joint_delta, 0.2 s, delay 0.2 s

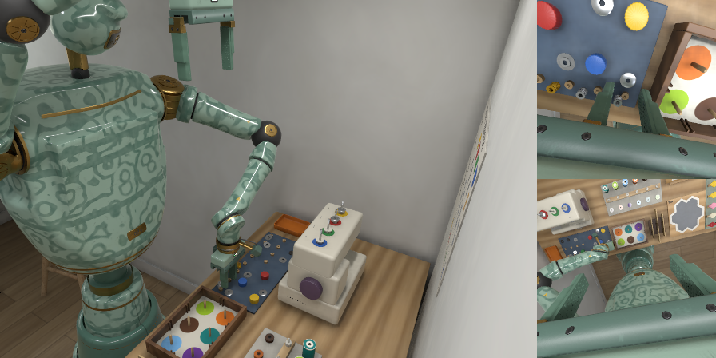R joints 149 -1 -104 57 -90 137 -172, 382 11 712, 6 0 -100, 0 -100 0, 110. L joints 72 36 -123 109 72 -67 109, 309 170 60, 0 0 -100, 1 -100 0, 34. Torso joints 429. Base. Camera 801 -520 847, -42 78 -46, 87 50 4

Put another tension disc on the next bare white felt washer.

L485494501483487511495500 B500500500
